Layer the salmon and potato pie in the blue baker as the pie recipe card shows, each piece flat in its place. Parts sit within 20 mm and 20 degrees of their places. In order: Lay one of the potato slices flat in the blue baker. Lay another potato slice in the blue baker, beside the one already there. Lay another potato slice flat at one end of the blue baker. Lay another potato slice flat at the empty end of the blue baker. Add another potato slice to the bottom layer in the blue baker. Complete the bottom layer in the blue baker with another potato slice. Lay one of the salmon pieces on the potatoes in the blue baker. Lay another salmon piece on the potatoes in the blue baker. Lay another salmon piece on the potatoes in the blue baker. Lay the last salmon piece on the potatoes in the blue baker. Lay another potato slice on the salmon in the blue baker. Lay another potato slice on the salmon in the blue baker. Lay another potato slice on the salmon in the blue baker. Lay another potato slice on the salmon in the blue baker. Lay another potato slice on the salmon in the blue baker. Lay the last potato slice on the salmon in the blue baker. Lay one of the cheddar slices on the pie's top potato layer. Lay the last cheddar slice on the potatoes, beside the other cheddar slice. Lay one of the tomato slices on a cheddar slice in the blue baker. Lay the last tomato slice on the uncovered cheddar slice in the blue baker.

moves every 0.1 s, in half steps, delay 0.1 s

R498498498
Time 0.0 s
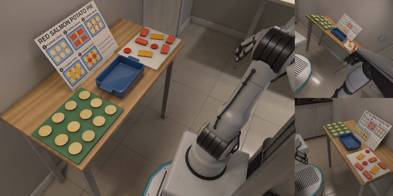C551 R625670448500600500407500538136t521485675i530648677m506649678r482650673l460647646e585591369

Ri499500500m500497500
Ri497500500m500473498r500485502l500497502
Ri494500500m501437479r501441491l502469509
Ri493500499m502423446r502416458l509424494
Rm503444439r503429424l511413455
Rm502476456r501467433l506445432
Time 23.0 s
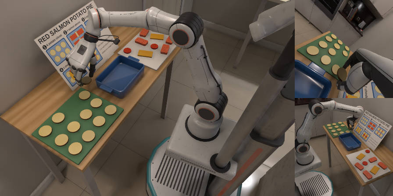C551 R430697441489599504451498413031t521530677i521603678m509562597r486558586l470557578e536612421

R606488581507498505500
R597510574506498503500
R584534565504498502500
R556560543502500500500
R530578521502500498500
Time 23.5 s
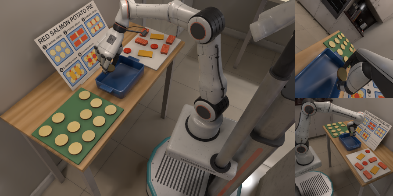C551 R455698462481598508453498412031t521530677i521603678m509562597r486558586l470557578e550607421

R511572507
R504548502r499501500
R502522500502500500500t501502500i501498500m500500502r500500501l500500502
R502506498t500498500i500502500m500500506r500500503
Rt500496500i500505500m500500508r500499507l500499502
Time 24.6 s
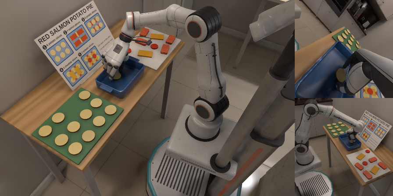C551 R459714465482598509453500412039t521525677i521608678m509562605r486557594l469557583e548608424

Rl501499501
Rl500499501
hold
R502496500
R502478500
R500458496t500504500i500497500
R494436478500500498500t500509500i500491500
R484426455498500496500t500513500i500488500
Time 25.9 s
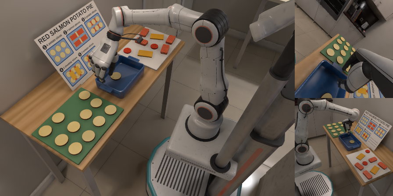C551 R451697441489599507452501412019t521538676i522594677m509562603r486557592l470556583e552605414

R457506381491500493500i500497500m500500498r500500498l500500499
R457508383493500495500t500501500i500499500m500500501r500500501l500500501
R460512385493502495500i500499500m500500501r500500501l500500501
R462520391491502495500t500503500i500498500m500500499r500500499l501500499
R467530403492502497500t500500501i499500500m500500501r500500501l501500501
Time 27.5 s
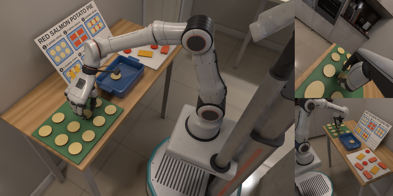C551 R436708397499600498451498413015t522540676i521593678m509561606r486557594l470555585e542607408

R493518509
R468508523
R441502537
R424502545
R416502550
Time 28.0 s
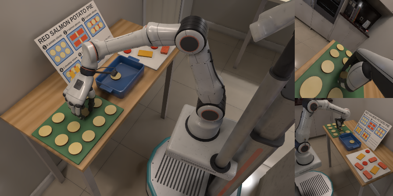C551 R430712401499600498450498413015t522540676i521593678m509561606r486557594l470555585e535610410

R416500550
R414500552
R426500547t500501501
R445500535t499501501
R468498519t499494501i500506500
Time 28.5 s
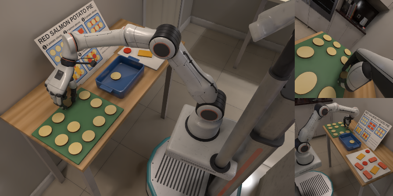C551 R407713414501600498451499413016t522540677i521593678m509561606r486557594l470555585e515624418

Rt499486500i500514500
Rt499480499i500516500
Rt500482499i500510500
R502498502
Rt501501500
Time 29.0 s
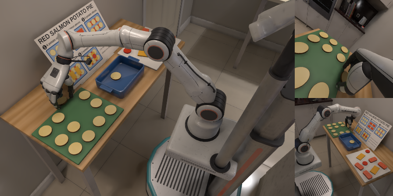C551 R403713416500600498450498413041t521522677i522608678m509562606r486557594l470555585e512627419

R500498502t501505500
R498498502
R494498505t500503500
R493498507
R491498507
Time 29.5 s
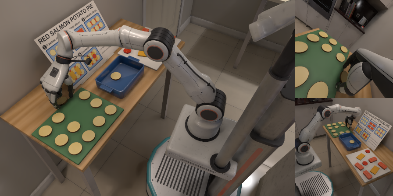C551 R402713417499600498450498413040t522524676i522608678m509562606r486557594l470555585e511628420

R487498509
R487500509
R487502509
R491504507
R496510504
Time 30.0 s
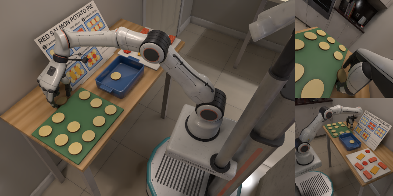C551 R398713419499600498450498413039t521524677i522608678m509562606r486557594l470555585e508632421

R500510502
R502508502
R502504500
R502500500
hold
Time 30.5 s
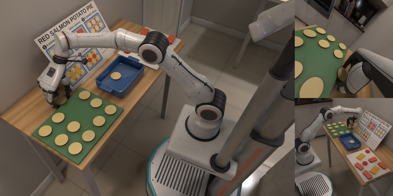C551 R397716419499600498450498413039t521524677i522608678m509562606r486557594l470555585e507633421

Rt500503500i500497500
Rt500505500i500495500
Rt500505500i500495500
Rt500505500i500495500
Rt500505500i500495500
Rt500502500i500497500m500500499l501500499
R502496500t500505499i500495499m500500496r500500497l501500497
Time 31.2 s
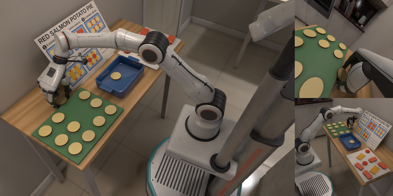C551 R397716419499600498450498413032t521529677i522604679m509561606r486557594l470555585e507633421

R502490500i500494499m500499495r500500496l501500496
R502478500m500500495r500500496
R506460499m500500496r500501496l500501497
R510448497m500501497l500501497
R515446493m500501497r500501497
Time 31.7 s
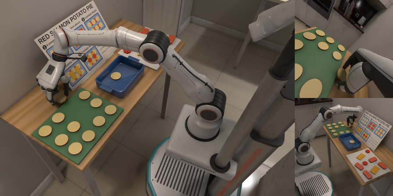C551 R398710419499600499450498413031t521530676i521603678m509561599r486557589l470556580e508632421

R517458490
R513474493
hold
hold
hold
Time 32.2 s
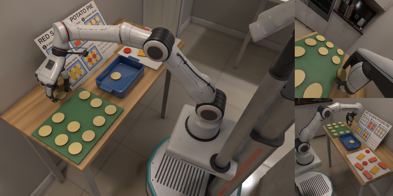C551 R400703418499600499450498413031t521530676i521603678m509562597r486558587l470557578e511628420

hold
R515488507
R529480515
R559478531502498504500
R584484543505498506500
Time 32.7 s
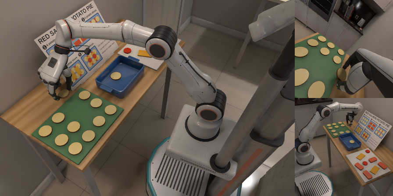C551 R404700420499600499450498413031t521530676i521602678m509562597r486558587l470557578e513626420

R605486553505500508500
R611488556505500506500
R618490560505498506500
R616492558504498504500
R616492558504498504500
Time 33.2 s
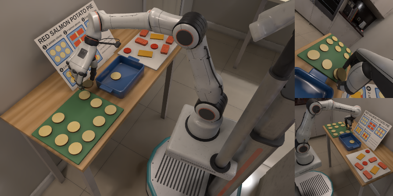C551 R432698435490599503451498413031t521530676i521602678m509562597r486558587l470557578e537611418

R613492556504498504500
R618494558506498503500
R613500556506498501500
R605514553504498502500
R590530546504500502500
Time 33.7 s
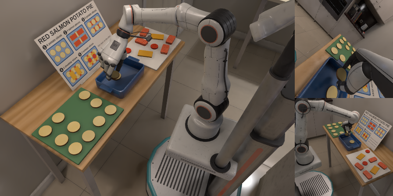C551 R462697451482598508453499412031t521530676i521602678m509562597r486558587l470557578e557604413

R565554532
R538568517
R517564509502498496500
R506544501
R502522500t500502500i500498500m500500502r500500501l501500501
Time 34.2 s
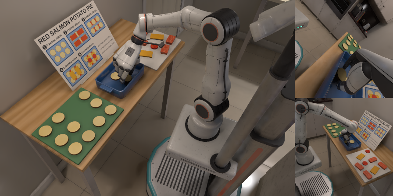C551 R474712457482598509453499412031t521530676i521602678m509562597r486558587l470557578e559603414

Rt500498500i500503500m500499506r500500503l500500502
Rt500495500i500505500m500500508l500500504
Ri500505500r500500503l500500504
Rr500500503
R502500500i500501500r500500503l500500502
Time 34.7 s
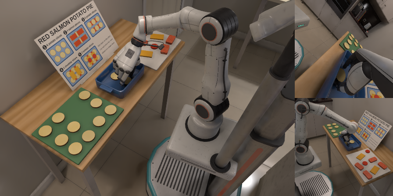C551 R474713457482598510453500412038t521525676i521608678m509562605r486558590l469556582e559604415

Rr500500503l500499502
hold
Rl501499501
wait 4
R500500498
hold
hold
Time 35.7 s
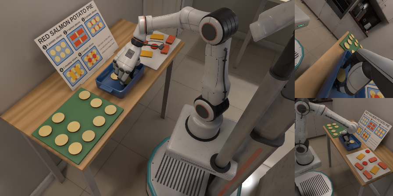C551 R474714457482598510453500412039t521525676i521608678m509562605r486558594l470555585e559604415

hold
R500480500
R500456500
R493424493
R482408482t500503500i500496500
R458418462498500496500t500509500i500491500
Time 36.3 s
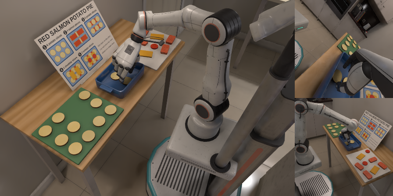C551 R473705457482598510453500412039t521525676i521608678m509562605r486558594l470555585e561603412

R435442442495502494500t500512500i500487500
R419480427495502494500t500512500i500488500
R412504420495500494500t500504500i500493500
R410520416493500495500t500503500i500496499
R410524416494500497500t500499500
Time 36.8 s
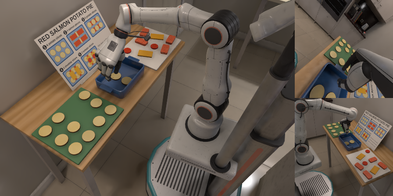C551 R457693441488599508452501412019t521538676i521594678m509562605r486558594l470555585e557603410

R410526416496500498500t500502499i500495499m500500499r499500498l500500498
R412524416496502498500t500501500i500500501m499500501r500499500l500500499
R412524416494502499500i500500501m499500500
R412524418494500499500t500503500i500499500m500500498r500500498l500501498
R412524418494500499500t500500501i500499499m500500501r500500501l500500501
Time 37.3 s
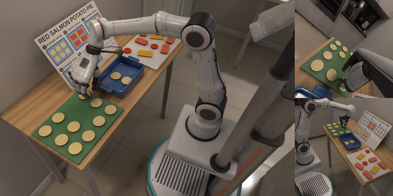C551 R433700418494600504452501413017t521539676i522592679m509562605r486557593l470555584e541608412

R412524418494502499500t500501500i500501499
R414524419496502498500r500500502
R421524425496500500500
R440518441496500502500
R460512461496502502500
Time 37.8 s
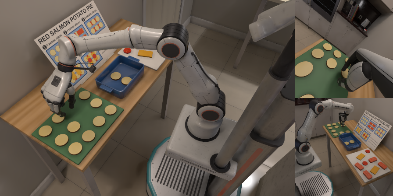C551 R410706396500600500451500413015t521540676i522592677m509562606r486557594l469555585e520618410

R482504482
hold
hold
hold
R502498502
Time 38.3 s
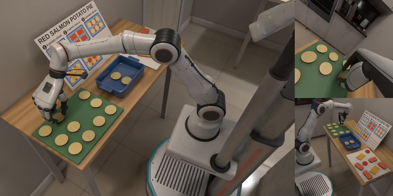C551 R405708390500600499451499413015t521540676i522592677m509562606r486557594l469555585e516621409

hold
R502496504
hold
hold
hold
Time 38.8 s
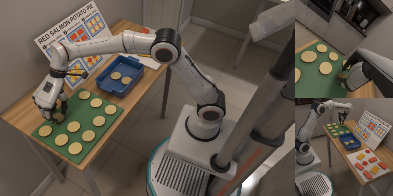C551 R404708391499600499451499413015t521540676i522592677m509562606r486557594l469555585e516621409

R512510499
R518522498
R508524501
R489516511
R462508525
R443500537
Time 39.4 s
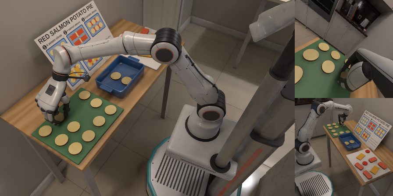C551 R405712391499600499451499413015t522540676i522592677m509562606r486557594l469555585e516622409

R445502533t500503500m500500499r500500499l501500499
R460500524i500499500m500500497r500500498l501501498
R479500514t500499500i500503500l501500498
Rt499489500i499510500m500499500r499500500l501500500
Rt500484500i499515500r500500501l500500501
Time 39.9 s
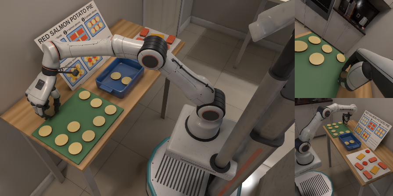C551 R393713398500600499451499413014t522542677i522593677m509562604r486557592l470556583e505632413

Rt500486500i499513501l500500502
Rt500489500m500500501l500500501
Rt500493500
Rt500495500
Rt500499500
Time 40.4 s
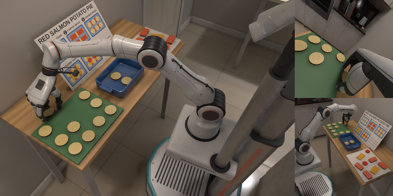C551 R393713398499600499451499413040t521524676i521608678m509562605r486557593l470556585e506632413

R500498502t500502500
R496498504t500503500
R493498507
R491498507
R489498507
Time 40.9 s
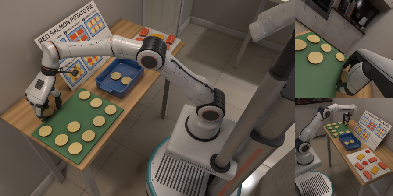C551 R392713399499600499451499413039t521524676i521608678m509562605r486557593l470556585e504633413

R487498509
R487500511
R491502509
R494506505
R498510502
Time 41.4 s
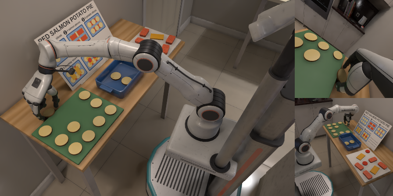C551 R388713401500600499451499413039t521524676i521608678m509562605r486557593l470556585e501638414

R500512502
R502506502
hold
hold
hold
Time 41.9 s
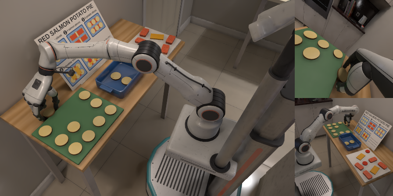C551 R387716401499600499451499413039t521524676i521608678m509562605r486557593l470556585e500639415

R502498500t500503500i500496500
Rt500505500i500494500
Rt500505500i500494500
Rt500505500i500495500
hold
Rt500501500i500497499
Rt500504500i500493499m500500498r500500498l500500498
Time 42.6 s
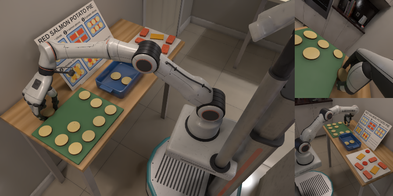C551 R387716401499600499451499413033t521529677i521604679m509562605r486557593l470556585e500639415

Rm500500496r500500496l500500496
Rt500505499m500499495r500500496
R502490502i501494499m500500495r500501496l501501497
R504478502t501506499m500500496l501501497
R506460499m500501497r499501497
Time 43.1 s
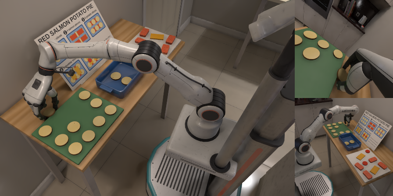C551 R387715401499600499451499413031t521529677i521601678m509561600r486557589l470556581e500639415

R510448495r499501498
R515446493
R517454492
R514474495
hold
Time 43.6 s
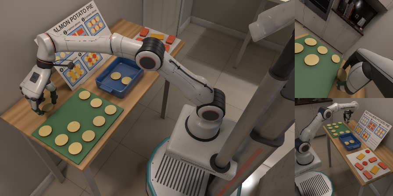C551 R390704400499600499451498413031t522529677i522601678m509562597r486558586l470557578e504634413

hold
hold
R511488509500502500500
R524482522500506502500
R548478546503514506500
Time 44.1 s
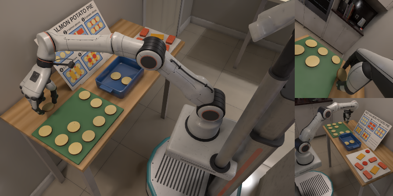C551 R391702400499600499450499413031t522529677i522601678m509562597r486558586l470557578e505633413

R570482566505520508500
R586486583507524507500
R590490586507526507500
R592492588509528507500
R592492586509528505500
